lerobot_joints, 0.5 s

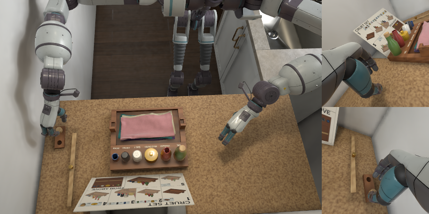R joints 68 92 -43 97 69 -57 40, 652 -713 112, 1 1 -100, 89 -45 0, 44, tips 21 26 153, 29 90 155, 5 91 154. L joints 133 50 -113 121 48 -33 57, 709 41 132, 23 -19 -95, -72 62 -30, 40, tips 21 -28 153, 30 -88 155, 6 -88 154. Torso joints 436. Base. Camera 1051 -296 1214, -41 4 -91, 2 100 3
{"right_j1.pos": 67.6, "right_j2.pos": 92.5, "right_j3.pos": -42.6, "right_j4.pos": 97.5, "right_j5.pos": 69.4, "right_j6.pos": -56.8, "right_j7.pos": 40.1, "right_grip.pos": 37, "right_thumb_x.pos": 21.2, "right_thumb_y.pos": 25.9, "right_thumb_z.pos": 152.9, "right_index_x.pos": 29.5, "right_index_y.pos": 90.4, "right_index_z.pos": 154.5, "right_middle_x.pos": 5.4, "right_middle_y.pos": 90.6, "right_middle_z.pos": 154.2, "left_j1.pos": 133.2, "left_j2.pos": 49.9, "left_j3.pos": -113.0, "left_j4.pos": 120.8, "left_j5.pos": 48.4, "left_j6.pos": -32.9, "left_j7.pos": 56.8, "left_grip.pos": 33, "left_thumb_x.pos": 21.0, "left_thumb_y.pos": -28.2, "left_thumb_z.pos": 153.0, "left_index_x.pos": 29.8, "left_index_y.pos": -88.2, "left_index_z.pos": 154.7, "left_middle_x.pos": 6.0, "left_middle_y.pos": -88.1, "left_middle_z.pos": 154.1, "t1.pos": 436.4, "forward.pos": 0.0, "left.pos": 0.0, "turn_left.pos": 0.0}

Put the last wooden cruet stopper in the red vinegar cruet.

{"right_j1.pos": 64.4, "right_j2.pos": 93.2, "right_j3.pos": -45.7, "right_j4.pos": 94.7, "right_j5.pos": 69.6, "right_j6.pos": -50.0, "right_j7.pos": 40.0, "right_grip.pos": 37, "right_thumb_x.pos": 21.1, "right_thumb_y.pos": 26.0, "right_thumb_z.pos": 152.9, "right_index_x.pos": 29.4, "right_index_y.pos": 90.4, "right_index_z.pos": 154.6, "right_middle_x.pos": 6.1, "right_middle_y.pos": 91.4, "right_middle_z.pos": 153.6, "left_j1.pos": 133.3, "left_j2.pos": 49.9, "left_j3.pos": -113.0, "left_j4.pos": 120.8, "left_j5.pos": 48.4, "left_j6.pos": -32.9, "left_j7.pos": 56.7, "left_grip.pos": 33, "left_thumb_x.pos": 21.2, "left_thumb_y.pos": -28.5, "left_thumb_z.pos": 153.0, "left_index_x.pos": 29.7, "left_index_y.pos": -87.4, "left_index_z.pos": 154.7, "left_middle_x.pos": 6.0, "left_middle_y.pos": -87.8, "left_middle_z.pos": 154.1, "t1.pos": 436.4, "forward.pos": 0.1, "left.pos": 0.0, "turn_left.pos": 0.0}
